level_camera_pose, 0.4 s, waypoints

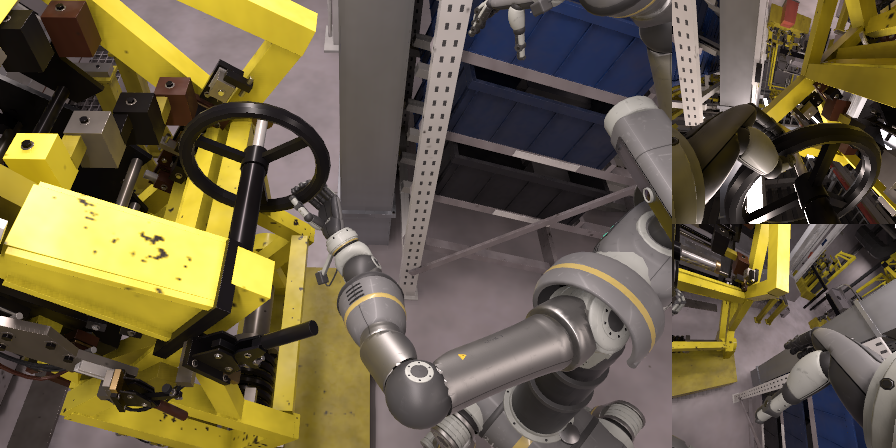R 269 558 823, 0 100 0, -68 0 73, 81, tips 13 -10 103, 18 89 104, 3 90 105, -11 90 102, -24 88 86. L -92 823 706, -80 -53 27, -18 -21 -96, 14, tips 9 -25 103, 14 -52 105, 4 -51 104, -10 -52 101, -24 -55 92. Camera 2166, -1 79 61, 100 1 0
R567639456500600500432500573081t500500500i500500500m500500500r500500500l500500500 L477706427420447527482479404014t500500500i500500500m500500500r500500500l500500500

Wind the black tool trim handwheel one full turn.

R567640456 L483702426412461528477483404015t502501500i500499499m500496499r500495500l500496500
